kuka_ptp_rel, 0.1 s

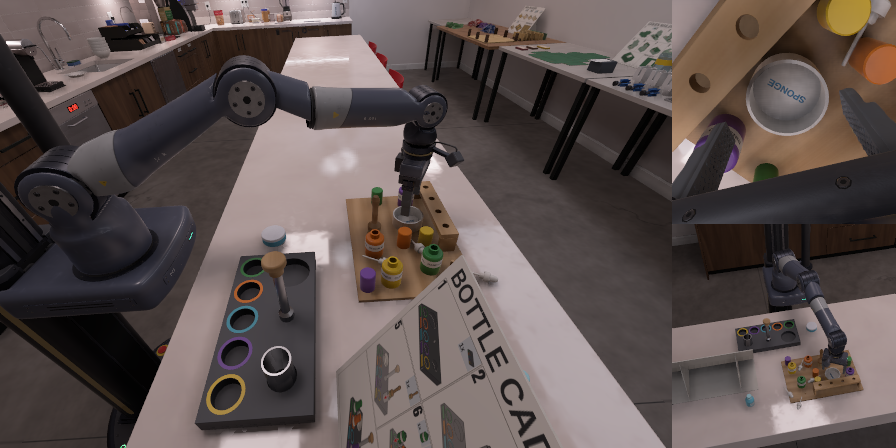R joints -9 74 21 0 85 37, 727 107 81, 0 0 -100, -48 -88 0, 88. Torso joints 565. Base. Camera 527 -490 508, 2 77 -63, 100 -6 -4

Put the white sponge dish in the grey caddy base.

PTP_REL {A1 0.17, A2 0.29, A3 0.99, A4 0.00, A5 -1.27, A6 -0.18}
